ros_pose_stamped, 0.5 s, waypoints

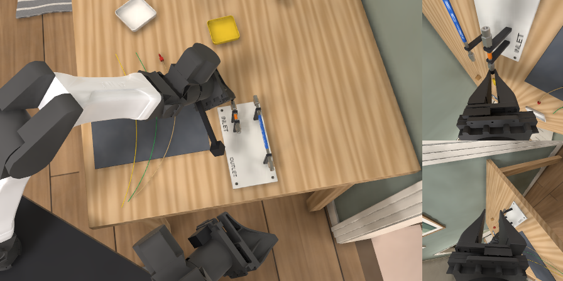R 310 -122 171, 86 -26 -43, -32 38 -87, 30. L 567 86 67, 69 -15 -71, -51 61 -61, 8. Camera 201 -80 912, 29 17 -94, 49 -87 -1
right_pose: {position: {x: 0.3098, y: -0.1220, z: 0.1712}, orientation: {x: -0.406, y: 0.742, z: -0.378, w: 0.375}}
right_gripper: {position: 0.0303}
left_pose: {position: {x: 0.5674, y: 0.0865, z: 0.0667}, orientation: {x: -0.381, y: 0.843, z: -0.227, w: 0.304}}
left_gripper: {position: 0.0080}

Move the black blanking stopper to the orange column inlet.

right_pose: {position: {x: 0.3100, y: -0.1220, z: 0.1711}, orientation: {x: -0.406, y: 0.742, z: -0.379, w: 0.375}}
right_gripper: {position: 0.0300}
left_pose: {position: {x: 0.5664, y: 0.0883, z: 0.0647}, orientation: {x: -0.389, y: 0.720, z: -0.450, w: 0.358}}
left_gripper: {position: 0.0031}
